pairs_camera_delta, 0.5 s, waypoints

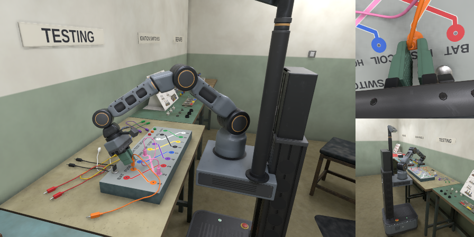R -191 162 848, 46 87 18, -26 33 -91, 11. Base. Camera 532, 2 -94 -34

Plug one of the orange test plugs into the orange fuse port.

position x=+0 y=+12 z=+4 rotation rx=-0.6 ry=+0.2 rz=-0.4 grip=-11 | base forward=+0 left=+0 turn_left=+0.0
